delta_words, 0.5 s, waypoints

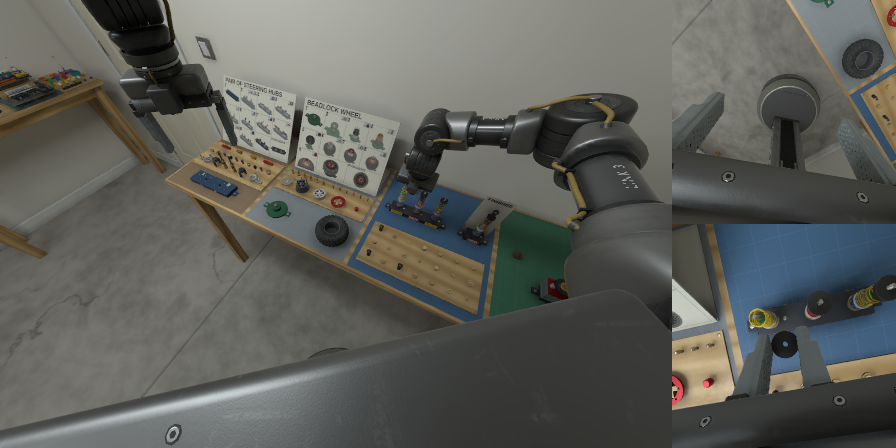R 267 561 548, 20 90 38, 88 0 -47, 25. L -264 262 384, 0 100 0, 98 0 20, 110. Base. Camera 722, 0 81 58, 100 0 0

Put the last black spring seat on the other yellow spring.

R left 8 up 2 away 42 tipaway 0 close 10 L right 0 B500500500
